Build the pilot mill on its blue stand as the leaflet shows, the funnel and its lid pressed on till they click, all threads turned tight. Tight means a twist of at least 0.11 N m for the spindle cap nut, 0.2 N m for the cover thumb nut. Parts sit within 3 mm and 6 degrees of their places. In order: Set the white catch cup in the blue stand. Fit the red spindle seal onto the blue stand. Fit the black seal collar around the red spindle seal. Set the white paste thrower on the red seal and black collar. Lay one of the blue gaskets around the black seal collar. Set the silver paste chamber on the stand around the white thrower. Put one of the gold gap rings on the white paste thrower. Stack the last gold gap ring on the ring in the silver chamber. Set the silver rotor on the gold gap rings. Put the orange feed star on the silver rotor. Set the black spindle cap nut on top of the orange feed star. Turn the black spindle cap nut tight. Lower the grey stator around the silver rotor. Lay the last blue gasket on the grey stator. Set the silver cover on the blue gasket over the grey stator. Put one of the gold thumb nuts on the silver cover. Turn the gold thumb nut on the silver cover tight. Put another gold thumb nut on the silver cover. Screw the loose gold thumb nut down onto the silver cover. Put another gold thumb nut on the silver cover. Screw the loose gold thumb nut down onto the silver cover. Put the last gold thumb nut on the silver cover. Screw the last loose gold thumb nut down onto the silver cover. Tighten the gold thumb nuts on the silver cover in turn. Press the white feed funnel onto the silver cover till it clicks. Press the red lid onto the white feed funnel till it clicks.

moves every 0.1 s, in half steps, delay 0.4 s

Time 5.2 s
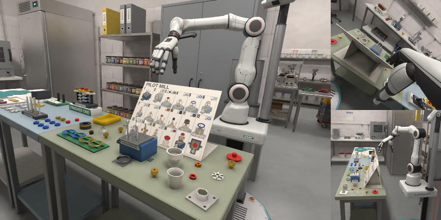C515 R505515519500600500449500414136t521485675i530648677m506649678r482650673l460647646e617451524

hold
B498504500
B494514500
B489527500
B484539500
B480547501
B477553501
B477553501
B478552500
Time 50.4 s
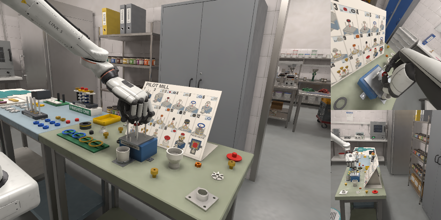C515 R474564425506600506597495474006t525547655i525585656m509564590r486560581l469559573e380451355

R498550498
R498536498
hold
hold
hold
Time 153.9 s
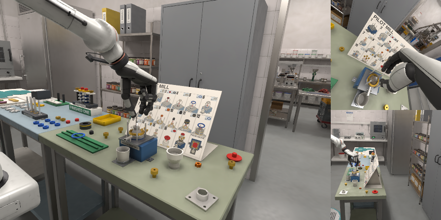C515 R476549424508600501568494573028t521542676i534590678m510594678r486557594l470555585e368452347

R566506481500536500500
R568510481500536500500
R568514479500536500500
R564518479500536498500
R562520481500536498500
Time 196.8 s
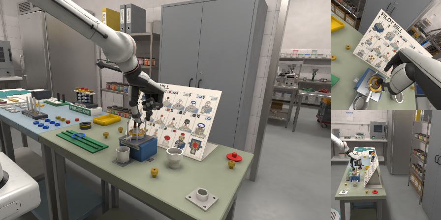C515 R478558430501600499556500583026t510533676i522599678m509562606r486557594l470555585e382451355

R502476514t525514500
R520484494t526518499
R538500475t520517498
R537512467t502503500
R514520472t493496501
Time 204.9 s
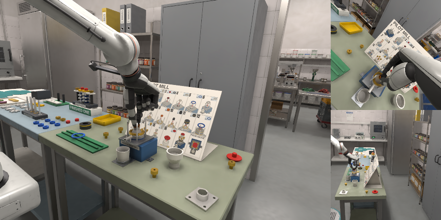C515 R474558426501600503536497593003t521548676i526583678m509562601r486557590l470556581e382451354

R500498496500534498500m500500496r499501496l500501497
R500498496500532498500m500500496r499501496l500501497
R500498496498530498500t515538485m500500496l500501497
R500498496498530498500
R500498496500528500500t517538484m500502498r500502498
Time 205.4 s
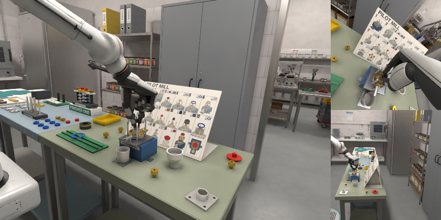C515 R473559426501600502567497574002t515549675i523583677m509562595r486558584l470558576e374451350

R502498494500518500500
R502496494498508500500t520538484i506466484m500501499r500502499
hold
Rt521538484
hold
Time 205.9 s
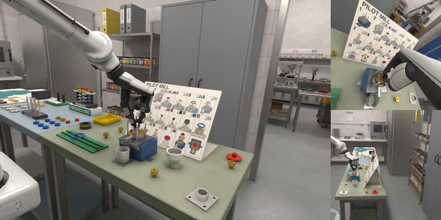C515 R473559426502600502584497554002t511549675i523582677m509564590r486560580l469559572e371451348

hold
Rt512522493i501480492
R500498496500500500500t501502500i500498500
Rt500499500i500501500
Rt500499500i500501500
R500500498498490500500t501498499i500501499
R500500498498478500500t501498500i500501500
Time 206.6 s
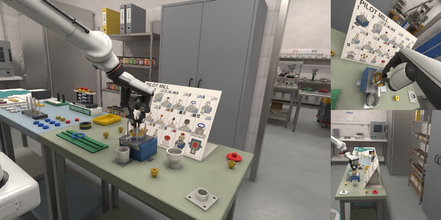C515 R473559426502600502585497553002t513550675i526582678m509564589r486561579l469559572e371451348

R500498498500474500500t503493501i498506500m500499505r500498503l500499502
R500498498502480500500t506495501i498508500m500498510r500497509l501497508
Ri496506500m500497511r500499507l500499506
Rt504499500i498501500m500499509r500499504l500499503
Rt502500500i498499500m500500506r500500503l500500502
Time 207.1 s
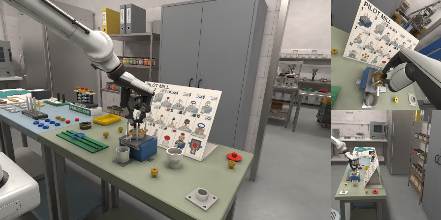C515 R473559426502600501580497559007t513546675i526585678m509564589r486561579l469559572e371451348

Rt502500501l500500502
R500488498m500501502r500500503l501500502
R500476498r500500503l501500502
R500470500r500500503l500500502
R498472500l500500502
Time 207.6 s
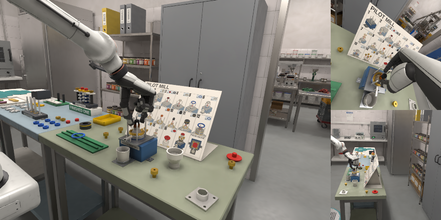C515 R473558426502600502575497566014t520541676i522592678m509561603r486558588l469557579e372451349

R500482500r500499502l500499502
Rl501499501
Rl501499501
hold
hold
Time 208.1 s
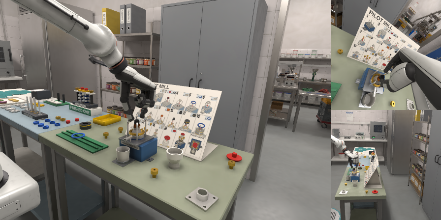C515 R473553426502600502575497566014t521541677i522592678m509562605r486558593l469557583e369452348

Rt500496501i500505502m499500504
Rt500481503i502521504m498502524
Rt500461502i505538502m497527555
Rt500453498i508543498m498561564
Rt501463495i506531496m500574544
Ri507517496m503554516
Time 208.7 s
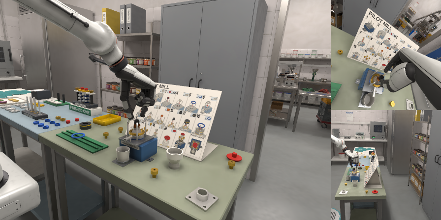C515 R473552426502600502575497566018t521539678i522596680m509561608r486557594l470555584e369452348

Rm503530500
hold
R498498498t500501501i501497501m500501499
R492488504t500507502i500491501m500491500
R484478514500496500500t500513502i500489501m500488500
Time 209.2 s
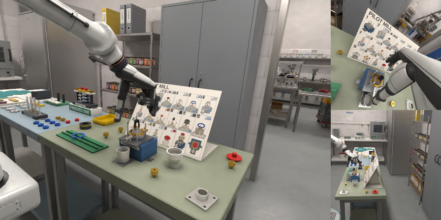C515 R473552426502600502575497566136t522485675i532647677m508641680r486557594l470555584e369452348

R466472529500492500500t500514501i500490500m500488500
R447474547500492500500t500509500i500490500m500488500
R433480559500490500500i500490500m500488500
R425490565500488502500i500490500m500488500
R421496569500488502500t500502498i500490500m500488500
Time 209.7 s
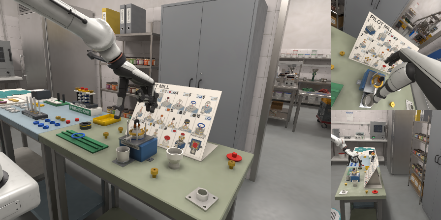C515 R471549428502600502574497568123t521493677i534637678m509637678r486557594l470555584e368452346

R423498569500488502500t500508500i500490500m500489500
R421502569500488502500t500511500i500490500m500495500
R421506569502488504500t500511500i500496500m500496500
R421508569502486504500t500510500i500496500m500498500
R421510569502486502500t500503500i500499500m500499500
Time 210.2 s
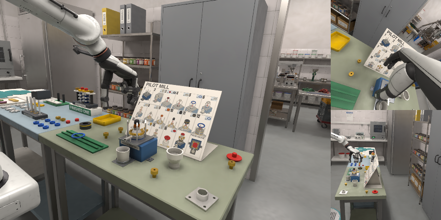C515 R452546445503600501566497575095t522502677i533621679m509618678r486557594l470555584e367452341

R423514567502488502500t500505499i500494499m500496499r500500499l500500499
R421518569500488504500t500500499i500499500m500499500r499500500l500500501
R423522567500488504500t500505500m500501500l500500501
R423526567502486502500i500502500
R427532563502488502500m500501500
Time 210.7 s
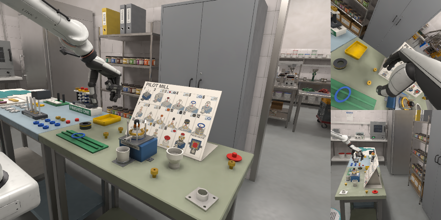C515 R430547464503600501557498582075t522516677i533613678m509612678r486557594l470555584e373452343

R427538561502488502500
R431550559502488502500
R437560555502488502500
R449570545502488504500
R466574529502490504500
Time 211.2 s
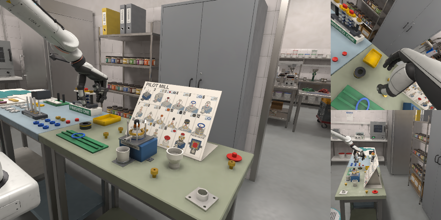C515 R410555482502600499548500588069t522521677i533612678m509612678r485557594l469556585e378451355

R482566516
R492548506
R498524498
R502508496502500500500
hold
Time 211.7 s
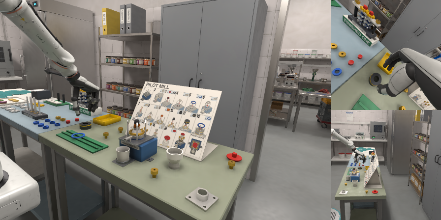C515 R395572494501600499538501592069t522521677i533612678m509612678r485557594l469556585e380453373

R502498498
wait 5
R502498496
hold
hold
R502498498
hold
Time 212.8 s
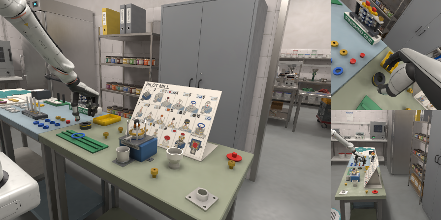C515 R395577495501600500538500592069t522521677i533612678m509612678r485557594l469556585e380455377

hold
R500510498
R502528496
R502544496
R502546498
R500540496
R500524496
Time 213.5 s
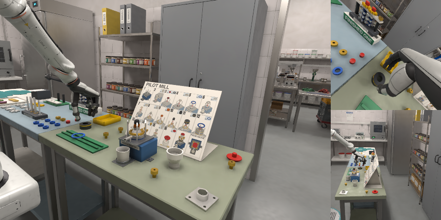C515 R395578495501600500538500592069t522521677i533612678m509612678r485557594l469556585e380455378

R500510498
hold
R500498498
Rt499501500i500498500m500498500
Rt499505500i500495500m500495500
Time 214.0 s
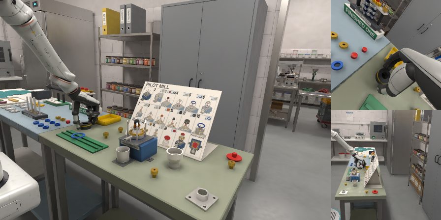C515 R395589494501600500538500592069t522521677i533612678m509612678r485557594l469556585e381457384

hold
Rt500505500i500495500m500495500
Rt500504500i500495500m500495500
Rt500504500i500495500m500495500
Rt500499500i500495500m500495500
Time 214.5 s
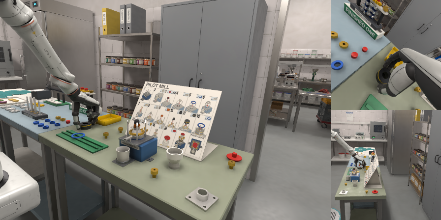C515 R395589495501600500538500592066t521523677i533610678m509610678r485557594l469556585e381457385

Rt500502500i500499500m500499500
Rt501510498i500497499m500497499r500500497l501500498
Rt502518497i499494499m500494498r501500496l501501496
Rt502520496i499492498m500492497r500500496
Rr500500496l501501496
Rt501519496i499490498m500491497r500500496l501501497
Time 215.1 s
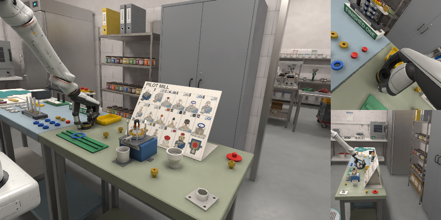C515 R395589495501600500538500592055t521526677i534602678m509603678r485557594l469556585e381457385

Rr500501496l501501497
Rr500501496l500501497
hold
R502488498r500501496l500501497
R502476498
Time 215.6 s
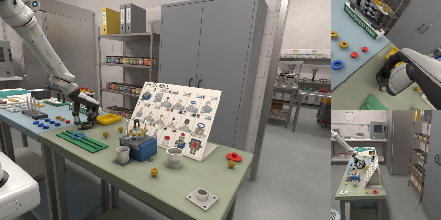C515 R395589495501600500538500592052t522529676i534602678m509603677r486557588l470557579e381457385

R504456494500502500500r500501497l500501497
R508434490r499502498
R520418480500504500500
R534410469500504500500
R547416457500506500500t500519497r500502499
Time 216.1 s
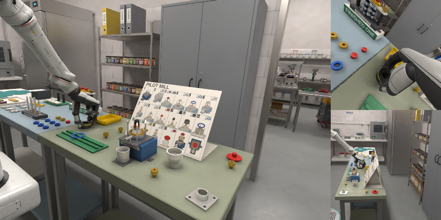C515 R395588495501600500538500592052t522529676i534602678m509603677r486558582l470559574e380457383

R557424449500506500500
R565434441498506500500
R569442437498504500500
R573450435498504500500
R577454433498506500500
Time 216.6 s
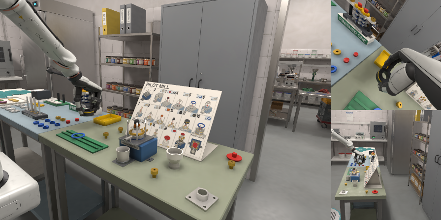C515 R402567489501600501542499591052t521529676i534602678m509603677r486560580l469559573e380452367

R579460431498506500500
R577466433498506498500
R579470431498506498500
R581472429498506498500
R581476427498506498500
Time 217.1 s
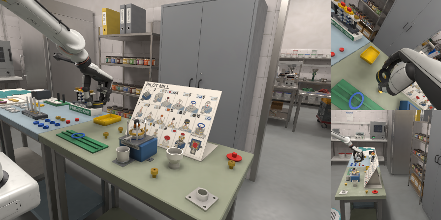C515 R421553472500600501546499589052t521529677i534602678m509603677r486561580l469559572e377451350

R581480427498506500500
R581484427498506500500
R583486427496506498500t502520497
R581492427496506498500
R581500429498506498500
